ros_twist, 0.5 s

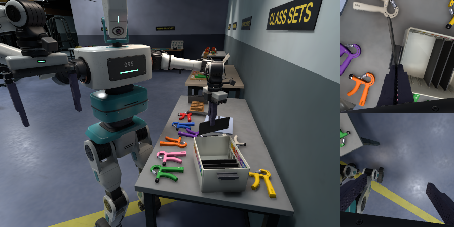R 291 -369 386, 0 0 -100, 0 -100 0, 128. L 456 237 193, -1 1 -100, 92 -39 -1, 3. Base. Camera 889 -494 606, -64 65 -40, 72 70 -1

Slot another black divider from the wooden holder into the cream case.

right_twist: {linear: {x: 0.000, y: 0.000, z: 0.000}, angular: {x: 0.00, y: 0.00, z: 0.00}}
right_gripper: {position: 0.128}
left_twist: {linear: {x: 0.116, y: -0.142, z: 0.003}, angular: {x: -0.01, y: 0.01, z: -0.67}}
left_gripper: {position: 0.000}
cmd_vel: {linear: {x: 0.000, y: 0.000}, angular: {z: 0.000}}
